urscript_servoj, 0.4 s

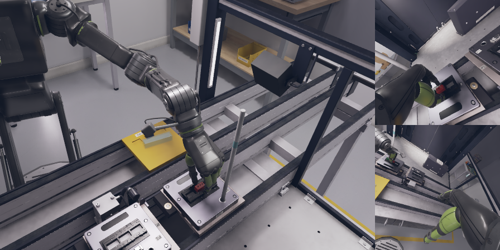R joints 144 8 -93 99 -74 87 -90, 355 65 435, 0 0 -100, 100 0 0, 96, tips 15 -12 123, 21 106 124, 4 106 125, -13 107 122, -28 104 102. L joints 63 40 -34 58 39 -70 16, 668 446 160, 4 3 -100, -96 -26 -5, 13, tips 15 -27 124, 15 -65 125, 7 -45 69, -10 -41 61, -22 -40 56. Torso joints 418. Base. Camera 1071 199 763, -68 33 -66, 39 92 6
servoj([2.5110, 0.1448, -1.6175, 1.7283, -1.2833, 1.5233, -1.5710]) # right
rq_move(0) # right
set_thumb([0.015, -0.012, 0.123]) # right
set_index([0.021, 0.106, 0.124]) # right
set_middle([0.004, 0.106, 0.125]) # right
set_ring([-0.013, 0.107, 0.122]) # right
set_little([-0.028, 0.104, 0.102]) # right
servoj([1.1029, 0.7006, -0.5901, 1.0150, 0.6769, -1.2222, 0.2820]) # left
rq_move(221) # left
set_thumb([0.015, -0.027, 0.124]) # left
set_index([0.015, -0.065, 0.125]) # left
set_middle([0.007, -0.045, 0.069]) # left
set_ring([-0.010, -0.041, 0.061]) # left
set_little([-0.022, -0.040, 0.056]) # left
set_torso([0.418])
set_base([0.000, 0.000, 0.0000])

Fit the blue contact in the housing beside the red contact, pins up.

servoj([2.5119, 0.1449, -1.6169, 1.7290, -1.2828, 1.5236, -1.5701]) # right
servoj([1.0958, 0.7375, -0.5750, 1.1063, 0.6880, -1.2869, 0.3077]) # left
rq_move(229) # left
set_thumb([0.016, -0.029, 0.124]) # left
set_index([0.015, -0.064, 0.125]) # left
set_middle([0.006, -0.044, 0.073]) # left
set_ring([-0.010, -0.040, 0.065]) # left
set_little([-0.021, -0.039, 0.059]) # left
set_base([0.000, 0.000, 0.0005])
